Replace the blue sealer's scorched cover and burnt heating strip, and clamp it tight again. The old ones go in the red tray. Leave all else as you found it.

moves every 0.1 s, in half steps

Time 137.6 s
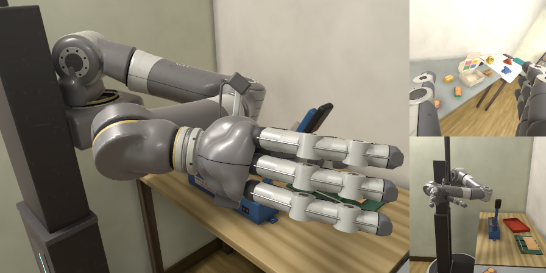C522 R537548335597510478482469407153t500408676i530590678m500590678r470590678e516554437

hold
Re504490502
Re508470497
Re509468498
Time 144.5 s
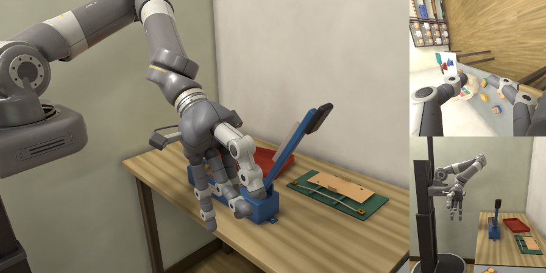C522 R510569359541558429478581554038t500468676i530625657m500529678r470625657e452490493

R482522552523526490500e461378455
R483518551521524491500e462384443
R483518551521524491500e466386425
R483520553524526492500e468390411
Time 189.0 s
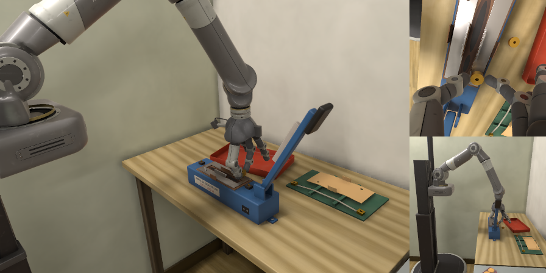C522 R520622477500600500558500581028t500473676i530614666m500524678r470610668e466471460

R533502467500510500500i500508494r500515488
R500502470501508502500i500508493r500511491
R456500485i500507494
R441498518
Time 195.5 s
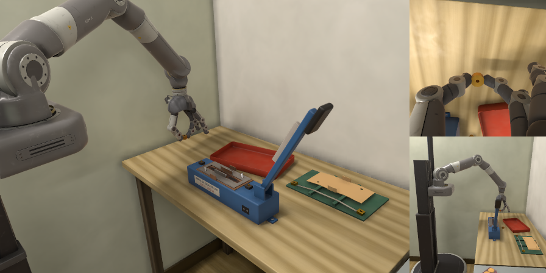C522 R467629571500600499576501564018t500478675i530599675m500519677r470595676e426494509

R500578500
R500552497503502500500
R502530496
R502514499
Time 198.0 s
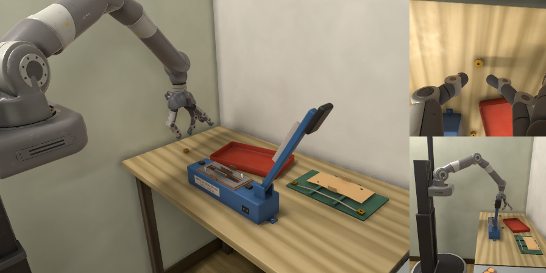C522 R468620569500600501578499563034t500470676i530623659m500527678r470622659e425486506

R532462426i500502498
R539484410
R541494406r500502498
R542498403
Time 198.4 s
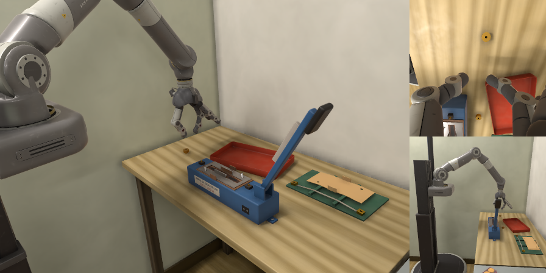C522 R476615550500600501578500563033t500470676i530624657m500527678r470622659e430475498

R542498403
R542500403
R542502403
R542502403
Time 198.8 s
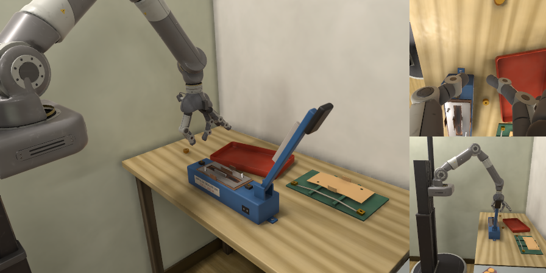C522 R485615529500600500578500563033t500470676i530624657m500527678r470623659e438468488

R542502403
R542502403
R542504403
R543504405
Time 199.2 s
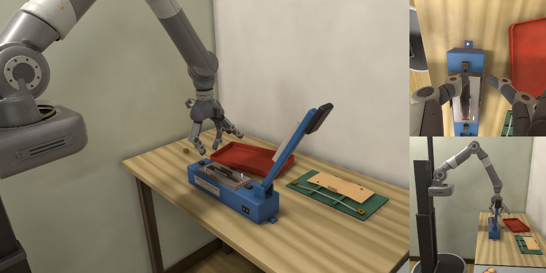C522 R493615510500600500578500563033t500470676i530625657m500527678r470623659e447465478

R540504404
R538504411
R532508423
R522520453
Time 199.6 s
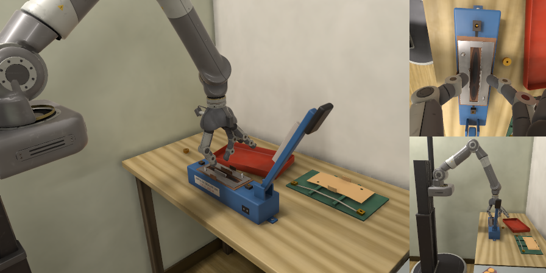C522 R503616488500600500578500563033t500470676i530625657m500527678r470623659e455463468

R509532478
R502532493
R500524500
R500512500
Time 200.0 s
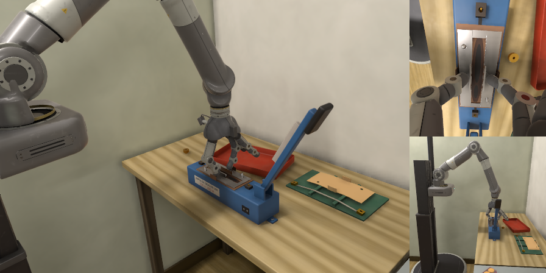C522 R504623485500600500578500563033t500470676i530625657m500527678r470623659e459468467

R500506500
Rt500504500m500496500r500502498
Rm500495500
hold
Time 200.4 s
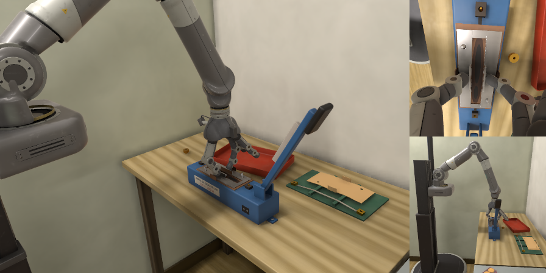C522 R504623485500600500578500563030t500472676i530624657m500525678r470623659e459468468

Rt500499500m500499500
Rt500504499i500498501m500494498r500501499
Rt500508498i500493506m500488496r500498502
Rt500512496i500493506m500483494r500494505
Ri500492506r500492507
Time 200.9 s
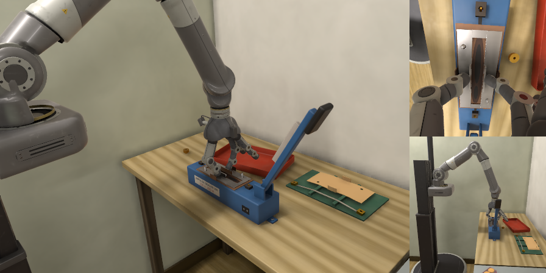C522 R504623485500600500578500563026t500473675i530620661m500522678r470619662e459468468

Rt500511496i500492506m500483494r500491507
Rt500511497i500492506r500493505
Ri500492505r500495504
R500500500i500492505
